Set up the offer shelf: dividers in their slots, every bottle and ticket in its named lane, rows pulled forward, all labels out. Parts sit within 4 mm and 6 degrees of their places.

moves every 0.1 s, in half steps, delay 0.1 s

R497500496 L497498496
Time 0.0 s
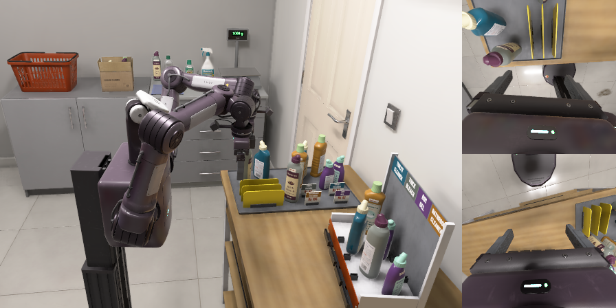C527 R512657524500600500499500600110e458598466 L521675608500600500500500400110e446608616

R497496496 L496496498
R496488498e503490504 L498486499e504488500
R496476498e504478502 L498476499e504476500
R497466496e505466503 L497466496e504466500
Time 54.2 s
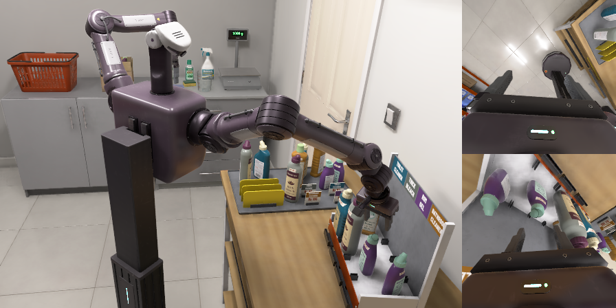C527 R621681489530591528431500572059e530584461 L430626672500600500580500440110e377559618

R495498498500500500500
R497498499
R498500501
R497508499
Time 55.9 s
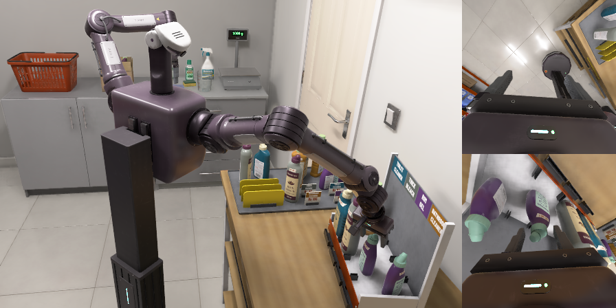C527 R621697489530591528431500572059e535591461 L429626672500600500580500440110e377559618

hold
hold
hold
hold
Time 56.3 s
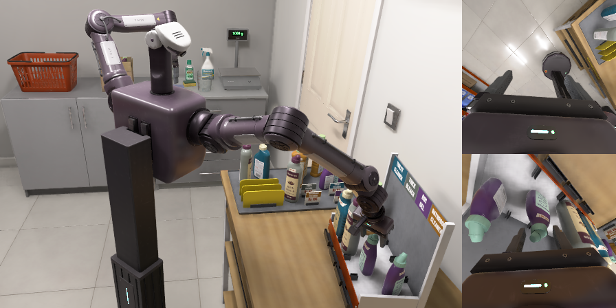C527 R621697488530591528432500573049e535591461 L430626672500600500580500440110e377559618

hold
hold
R497492499
R496480500
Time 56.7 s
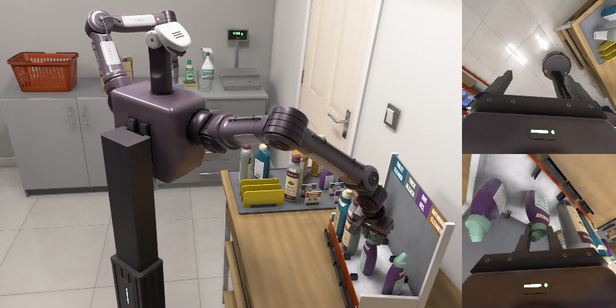C527 R621697488530591528432500573032e535591461 L429626672500600500580500440110e377559618

R491466499
R481458501
R481456501
R494462500
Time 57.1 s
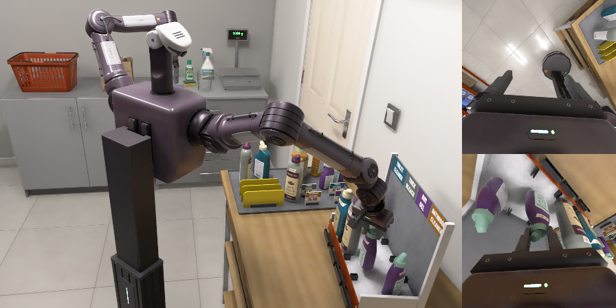C527 R619690489530591528432500573032e532588460 L430626672500600500580500440110e377559618

R515478500500498500500
R540494499
R561506497
R575508498
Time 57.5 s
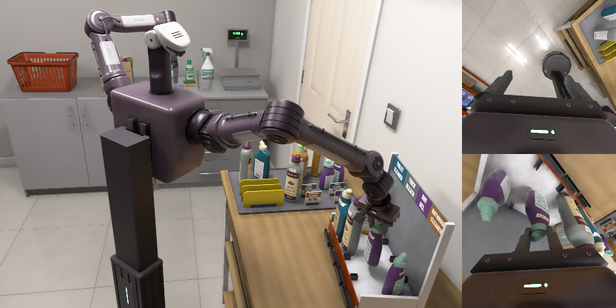C527 R624687489529591528431500572032e533587461 L429626672500600500580500440110e377559618

R566508499
R542504498
R519498499
hold
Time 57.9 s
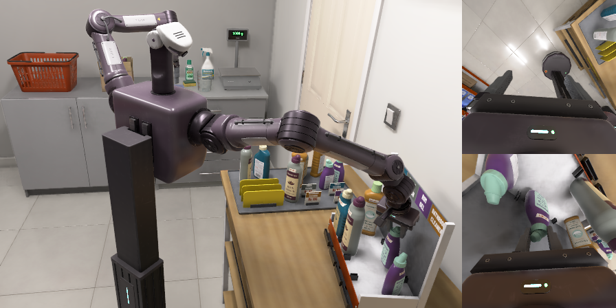C527 R638689488529592528431500572032e544595466 L430626672500600500580500440110e377559618

hold
hold
hold
hold
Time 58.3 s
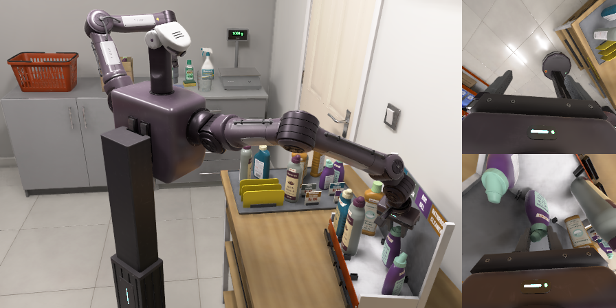C527 R638689488529591528431500572032e544595466 L429626672500600500580500440110e377559618

hold
R497496499
R497496499
hold
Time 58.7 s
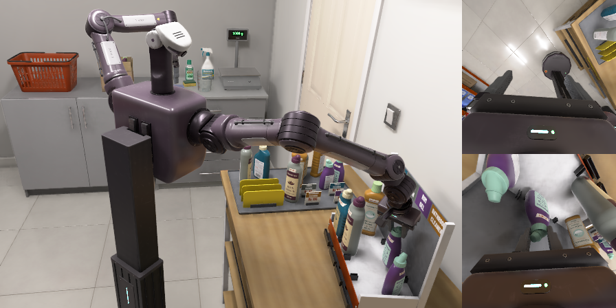C527 R638689488529591528431500572032e544596466 L430626672500600500580500440110e377559618

hold
hold
R502504499
R506512500503500501500
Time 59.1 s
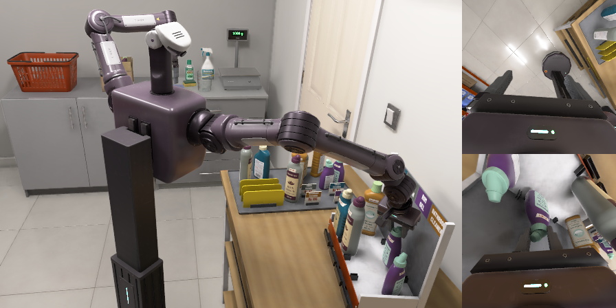C527 R638689488529591528431500572032e545596466 L430626672500600500580500440110e377559618

R506520500
R506524498503498501500
R503524497
R499518498
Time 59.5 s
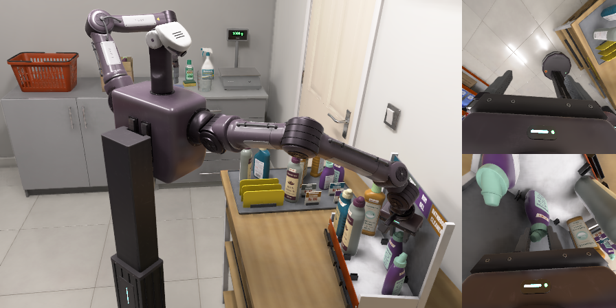C527 R641694488528591530430498572032e547600467 L430626672500600500580500440110e377559618

R497514499
R497508499
R496502500500500500500
hold
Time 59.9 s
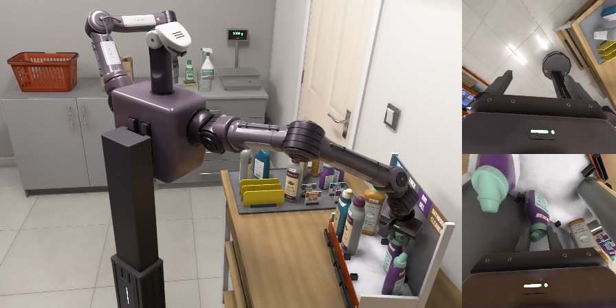C527 R641697488528591530430498572032e549602468 L429626672500600500580500440110e377559618

hold
R497502499500500500524
hold
hold
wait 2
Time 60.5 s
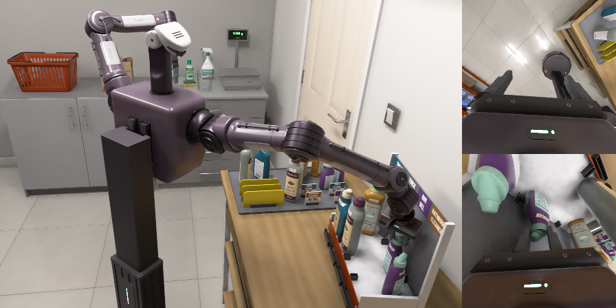C527 R641697488528591530430498572032e549603468 L429626672500600500580500440110e377559618

hold
R496496501
hold
R496494500
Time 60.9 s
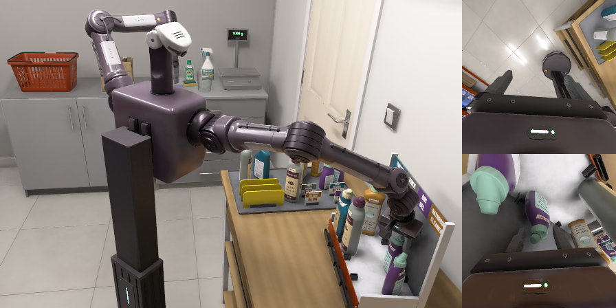C527 R641698488528591530430498572056e549603468 L430626672500600500580500440110e377559618

R496482500
R496470500
R497456499
R495446498
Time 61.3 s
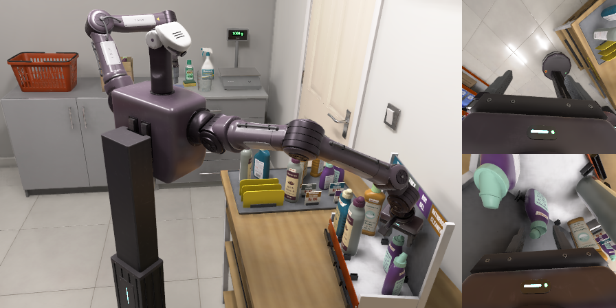C527 R641695488528591530430498572056e548601468 L430626672500600500580500440110e377559618

R491446499497496503500
R487456494493492505500
R482476488490486508500
R477490481486478512500e516476535
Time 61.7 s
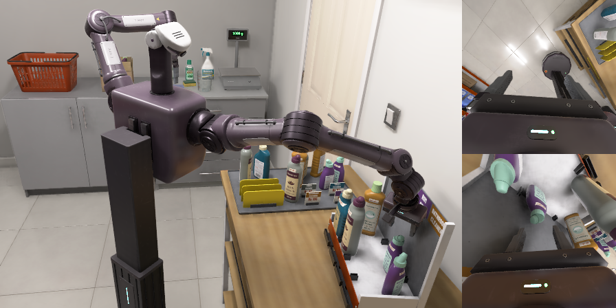C527 R640684487525592528428498570056e547595469 L429626672500600500580500440110e377559618

R473498476485470510500
R473498474488466507500
R476496473490466506500
R480494471489466504500
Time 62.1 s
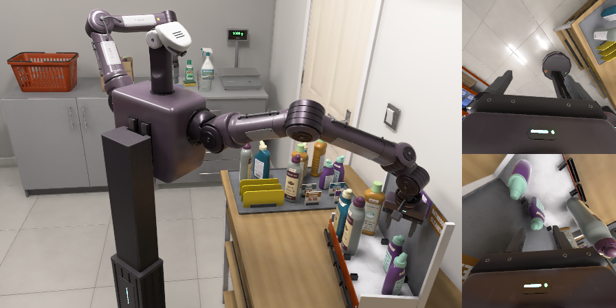C527 R635683483513596523416499554056e549591475 L430626672500600500580500440110e377559618

R481496473489464504500
R484496472489464504500
R488496470488464503500
R491496471490464502500
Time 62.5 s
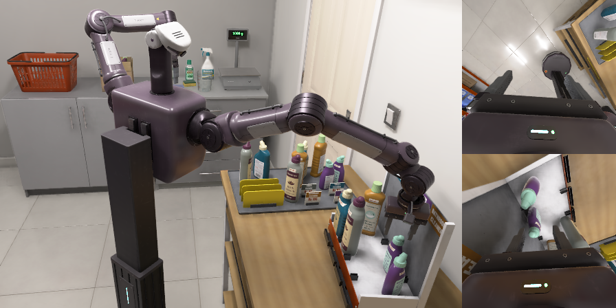C527 R632683477504599517404499529056e552589481 L429626672500600500580500440110e377559618

R493496471489464500500
R494496470489466500500
R497496471491466499500
R498498473490464497500
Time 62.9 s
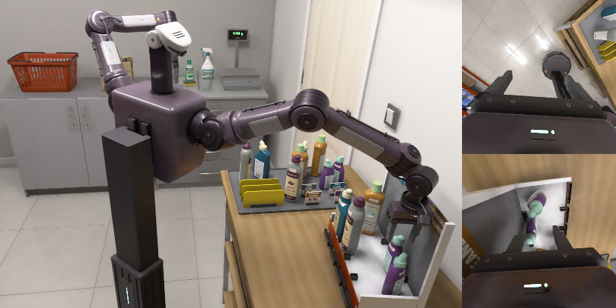C527 R631683470499600509400499502056e554588485 L430626672500600500580500440110e377559618

R498498473490466497500
R499496475490470497500
R500496483493478499500
R500496489497486499500
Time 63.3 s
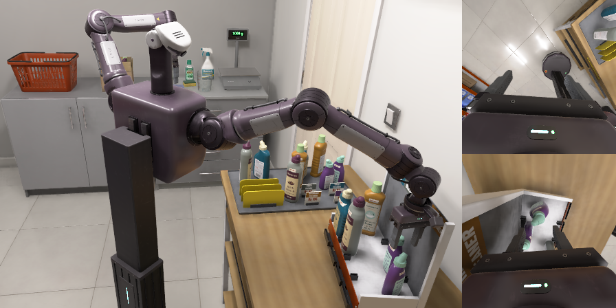C527 R632682464499600502403500476056e555587488 L430626672500600500580500440110e377559618

R498498494499494498500
R497498497499498498500
hold
hold
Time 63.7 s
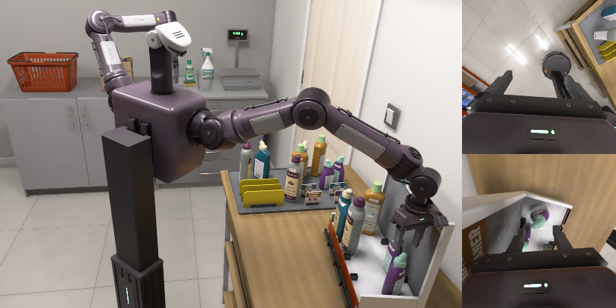C527 R632682463500600500405500470056e555587488 L430626672500600500580500440110e377559618

hold
hold
R494498500
R494496500
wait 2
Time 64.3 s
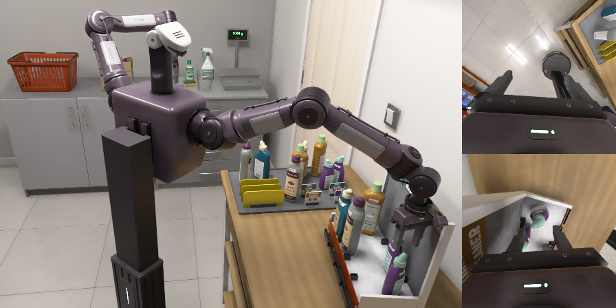C527 R632682463500600500405500470056e555587488 L430626672500600500580500440110e377559618

hold
R496510500500500500503
R496522500
R496536500
R497546499
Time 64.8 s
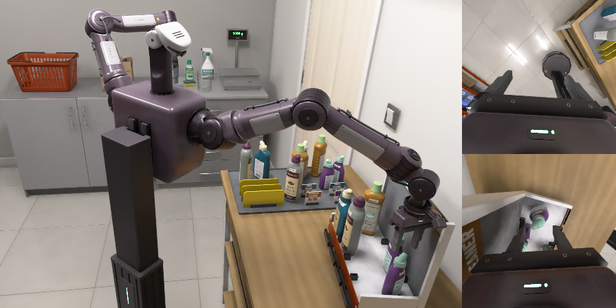C527 R632685463500600500405500470056e556588488 L429626672500600500580500440110e377559618

R496548500
R497540499
R496530500
R496520500
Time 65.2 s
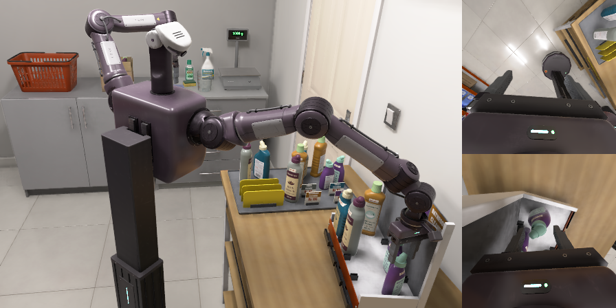C527 R632695463500600500405500470059e558594487 L430626672500600500580500440110e377559618

R496508500
R496500500
hold
hold
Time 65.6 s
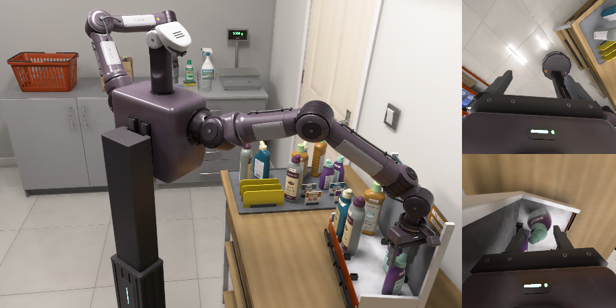C527 R632698463500600500405500470059e559596487 L429626672500600500580500440110e377559618

R496498500500500500470
hold
hold
hold
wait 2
